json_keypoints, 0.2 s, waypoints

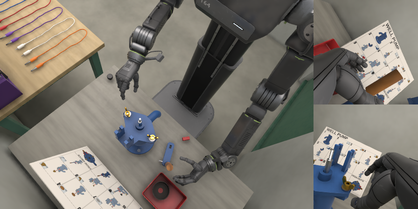R 401 -103 273, 35 37 -86, 93 -1 38, 33, tips 12 8 104, 12 70 105, 5 37 63, -9 34 55, -18 32 50. L 452 214 150, 47 -87 15, -87 -43 25, 66, tips 13 2 104, 17 -77 105, 3 -76 105, -10 -80 102, -23 -75 91. Base. Camera 616 144 962, -34 -20 -92, -68 73 9
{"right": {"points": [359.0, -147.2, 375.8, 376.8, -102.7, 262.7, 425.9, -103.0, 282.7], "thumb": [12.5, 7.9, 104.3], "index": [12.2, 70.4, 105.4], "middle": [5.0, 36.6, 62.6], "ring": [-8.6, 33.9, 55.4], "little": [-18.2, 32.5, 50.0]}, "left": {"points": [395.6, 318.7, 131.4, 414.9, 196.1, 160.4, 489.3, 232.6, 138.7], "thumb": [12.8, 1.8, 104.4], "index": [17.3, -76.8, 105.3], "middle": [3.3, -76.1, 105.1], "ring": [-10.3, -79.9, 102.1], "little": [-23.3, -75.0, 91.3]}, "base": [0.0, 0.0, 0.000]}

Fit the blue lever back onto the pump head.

{"right": {"points": [359.1, -147.5, 375.8, 376.9, -102.9, 262.6, 426.1, -103.3, 282.6], "thumb": [12.5, 7.8, 104.3], "index": [12.9, 71.2, 105.2], "middle": [4.9, 36.7, 62.6], "ring": [-8.6, 34.0, 55.1], "little": [-17.6, 32.5, 49.1]}, "left": {"points": [409.6, 293.5, 136.2, 437.3, 175.1, 162.5, 494.7, 203.2, 145.8], "thumb": [12.8, -10.7, 104.4], "index": [17.3, -68.6, 105.3], "middle": [3.2, -67.8, 105.1], "ring": [-10.3, -68.1, 102.1], "little": [-23.2, -68.4, 91.8]}, "base": [0.2, 0.0, 0.000]}
